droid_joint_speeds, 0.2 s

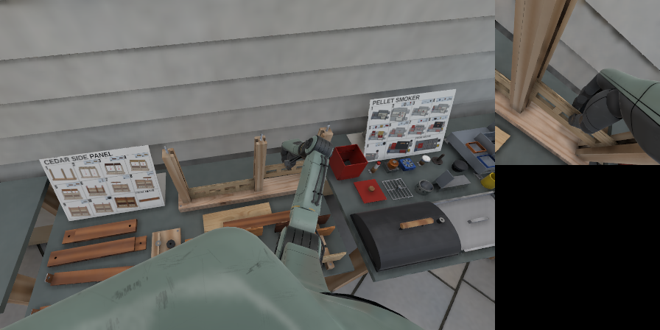R joints -44 30 66 23 -67 -39, 491 530 875, -3 0 -100, 18 98 -1, 3, tips 19 42 149, 27 65 150, 5 65 149, -16 61 145. Torso joints 725. Base. Head 63 54. Camera 63 66 1696, 27 53 -81, 89 -45 0

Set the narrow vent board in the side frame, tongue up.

[0.00, 0.06, -0.70, 0.14, 0.59, -0.30, 1.00, 0.000, 0.000, 0.000, 0.000, 0.000, 0.000, 0.000, 0.000, 0.000, 0.000, 0.000, 0.000, 0.000, 0.000, 0.000, 0.00, 0.00, 0.00]
